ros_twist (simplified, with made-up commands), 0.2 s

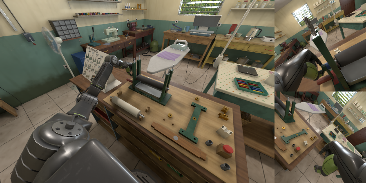R 350 -325 351, 0 0 -100, 97 25 0, 25, tips 15 19 124, 15 75 125, 6 43 74, -10 40 66, -21 39 60. L 606 474 124, 26 -17 -95, -97 -3 -25, 4, tips 12 -33 124, 15 -61 126, 6 -44 75, -10 -40 66, -21 -39 60. Base. Head 36 42. Camera 90 51 527, 60 43 -67, 58 -81 0

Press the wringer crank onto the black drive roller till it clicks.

right_twist: {linear: {x: 0.000, y: -0.002, z: -0.001}, angular: {x: 0.00, y: 0.00, z: 0.00}}
right_gripper: {position: 0.026}
right_thumb: {thumb_x: 0.000, thumb_y: 0.000, thumb_z: 0.000}
right_index: {index_x: 0.000, index_y: 0.000, index_z: 0.000}
right_middle: {middle_x: 0.000, middle_y: 0.000, middle_z: 0.000}
right_ring: {ring_x: 0.000, ring_y: 0.000, ring_z: 0.000}
right_little: {little_x: 0.000, little_y: 0.000, little_z: 0.000}
left_twist: {linear: {x: 0.000, y: 0.040, z: 0.001}, angular: {x: 0.00, y: 0.00, z: 0.00}}
left_gripper: {position: 0.010}
left_thumb: {thumb_x: -0.019, thumb_y: 0.042, thumb_z: -0.001}
left_index: {index_x: -0.006, index_y: -0.057, index_z: 0.004}
left_middle: {middle_x: 0.000, middle_y: 0.000, middle_z: 0.000}
left_ring: {ring_x: 0.000, ring_y: 0.000, ring_z: 0.000}
left_little: {little_x: 0.000, little_y: 0.000, little_z: 0.000}
cmd_vel: {linear: {x: -0.001, y: -0.002}, angular: {z: 0.00}}
head: {pan: 0.00, tilt: 0.00}
